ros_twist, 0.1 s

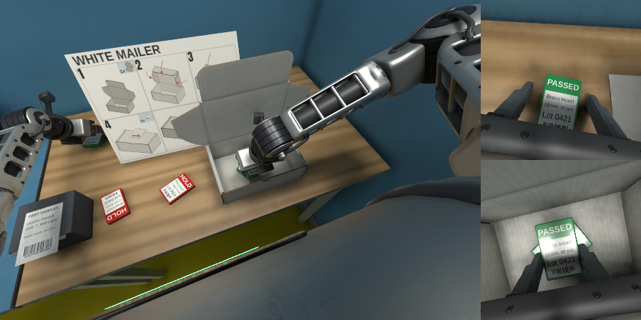R 351 -155 833, 29 0 -96, 0 -100 0, 55. L 667 302 818, 55 -14 -82, -24 -97 0, 85. Base. Head -20 58. Camera 105 -24 1306, 50 -18 -85, -34 -94 0

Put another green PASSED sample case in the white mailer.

right_twist: {linear: {x: -0.001, y: 0.000, z: 0.004}, angular: {x: 0.00, y: 0.00, z: 0.00}}
right_gripper: {position: 0.074}
left_twist: {linear: {x: -0.003, y: 0.002, z: -0.001}, angular: {x: 0.00, y: 0.00, z: 0.00}}
left_gripper: {position: 0.045}
cmd_vel: {linear: {x: 0.000, y: 0.000}, angular: {z: 0.00}}
head: {pan: 0.00, tilt: 0.00}
